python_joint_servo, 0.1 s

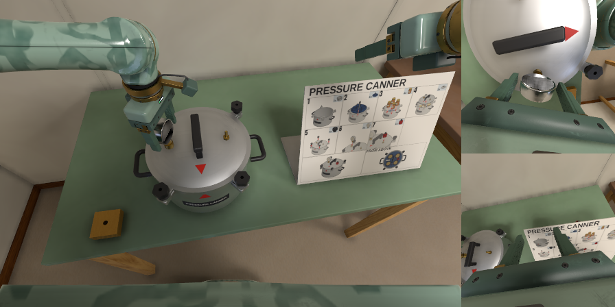R joints 81 70 -59 129 88 -86 -109, 506 -273 398, 71 16 -68, 22 -97 1, 60. L joints 103 37 -106 105 119 -91 170, 459 159 224, 0 -1 -100, -97 25 0, 78. Torso joints 357. Base. Head 0 56. Camera 131 0 621, 56 0 -83, 0 -100 0
right.servo_j([1.414, 1.219, -1.034, 2.248, 1.539, -1.505, -1.905])
right.gripper.move(0.060)
left.servo_j([1.790, 0.647, -1.856, 1.836, 2.078, -1.590, 2.961])
left.gripper.move(0.078)
torso.move(0.357)
base.move(0.000, 0.000, 0.000)
head.move(0.000, 0.978)

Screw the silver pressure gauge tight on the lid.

right.servo_j([1.414, 1.218, -1.034, 2.248, 1.539, -1.505, -1.905])
left.servo_j([1.791, 0.647, -1.861, 1.837, 2.077, -1.586, 2.985])
head.move(0.000, 0.979)
